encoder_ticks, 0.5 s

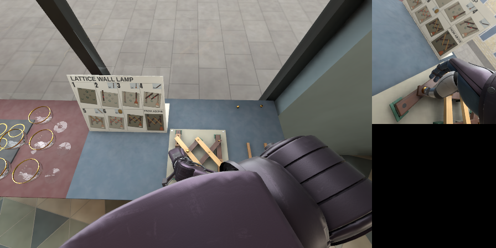R joints -15 21 -47 116 -26 -67 55, 279 -41 65, 0 0 -100, 100 2 0, 23, tips 14 21 105, 20 57 105, 5 57 105, -9 34 55, -18 33 50. Torso joints 848. Base. Head -22 63. Camera 109 -26 749, 42 -17 -89, -38 -92 0
1880,2291,1517,3371,1752,1280,2670,23,14,21,105,20,57,105,5,57,105,-9,34,55,-18,33,50,848,0,0,2048,1794,2764

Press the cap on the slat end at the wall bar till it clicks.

1863,2298,1502,3351,1720,1305,2705,22,13,22,105,20,57,105,5,57,105,-9,34,55,-17,33,50,848,0,0,2048,1794,2764
